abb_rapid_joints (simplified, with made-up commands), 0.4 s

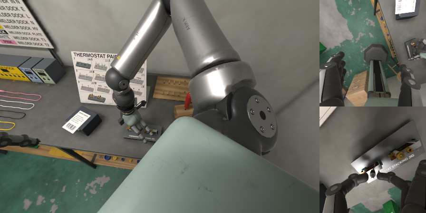R joints -60 143 36 129 -49 -2 -10, 400 -229 58, 1 0 -100, -100 0 -1, 17, tips 0 -18 128, 23 103 129, 0 16 130, -23 102 129. L joints 145 28 -110 121 -71 45 -88, 398 103 361, 0 0 -100, 0 -100 0, 126, tips 0 76 145, 23 -74 147, 0 -74 147, -23 -74 147. Torso joints 737. Base. Head -52 52. Camera 101 -59 637, 38 -48 -79, -79 -62 0
T_ROB_R: MoveAbsJ [-59.7,142.8,35.7,129.1,-48.7,-1.6,-10.0], v10, fine, tool0;
T_ROB_R: g_MoveTo 16.6;
T_ROB_R: Set_thumb [0.0,-18.3,128.4];
T_ROB_R: Set_index [23.0,102.5,129.3];
T_ROB_R: Set_middle [0.0,16.0,130.2];
T_ROB_R: Set_ring [-23.0,102.3,129.3];
T_ROB_L: MoveAbsJ [145.4,28.1,-109.7,120.8,-71.4,45.4,-88.2], v10, fine, tool0;
T_ROB_L: g_MoveTo 126.1;
T_ROB_L: Set_thumb [0.0,75.7,144.9];
T_ROB_L: Set_index [23.0,-74.0,146.6];
T_ROB_L: Set_middle [0.0,-74.0,146.6];
T_ROB_L: Set_ring [-23.0,-74.0,146.6];
Set_torso [737.5];
Set_base [0.0,0.0,0.0];
Set_head [-52.0,52.1];

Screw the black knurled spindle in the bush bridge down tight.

T_ROB_R: MoveAbsJ [-59.7,142.2,35.7,129.4,-48.7,-2.1,-6.9], v10, fine, tool0;
T_ROB_R: g_MoveTo 6.7;
T_ROB_R: Set_thumb [0.0,-13.3,128.4];
T_ROB_R: Set_index [23.0,102.4,129.9];
T_ROB_R: Set_middle [0.0,11.0,130.2];
T_ROB_R: Set_ring [-23.0,102.2,129.5];
Set_base [-0.1,-0.1,0.0];
